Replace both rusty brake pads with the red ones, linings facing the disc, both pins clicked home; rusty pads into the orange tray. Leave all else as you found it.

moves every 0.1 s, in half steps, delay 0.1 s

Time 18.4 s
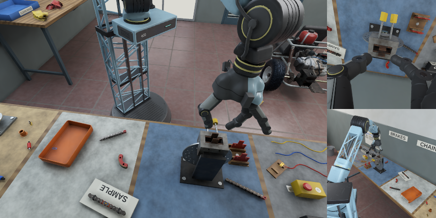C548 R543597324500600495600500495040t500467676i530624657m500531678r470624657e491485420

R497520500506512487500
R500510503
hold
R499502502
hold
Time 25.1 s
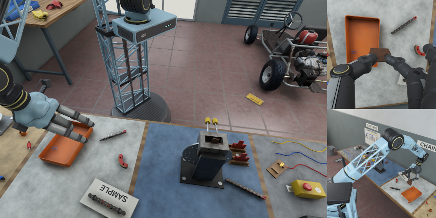C548 R407624336513596525597492479014t500479675i530595676m500516678r470595676e419499415

R437540507
R463534503502500501500
R483524502
R494512501
R499504502
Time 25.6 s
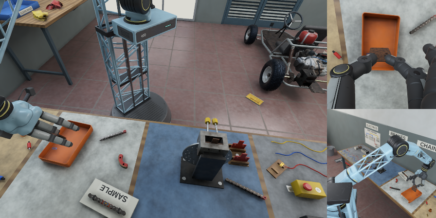C548 R395633337514595528597492478014t500479675i530595676m500516678r470595676e414506413

hold
hold
R504510501500502500500t500518493m500473488
R509522502t500523490m500466482
R513536503500504500500t500524489m500465481
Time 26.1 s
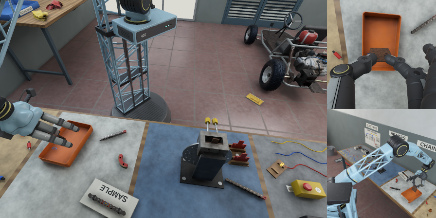C548 R395634338514595527597493477013t500479675i530595676m500516678r470595676e414506412

R516546503500504500500
R510550503m500464481
R504544501498502499500
R499534494494502501500
R497526485489500504500
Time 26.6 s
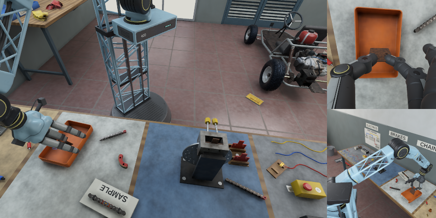C548 R398647338515595526596492475013t500480675i530595676m500516678r470595676e413512410

R497520479483500504500
R494518476481500505500
R494520476481500505500
R495526478481500505500
R495526481479500506500
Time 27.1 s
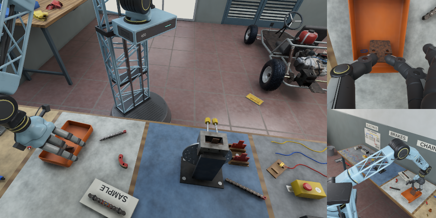C548 R396652332511599513597492476013t500480675i530595676m500517678r470595676e412511410

R496526486479500506500
R498522490483500504500
R498516493487500503500
R498508496
hold
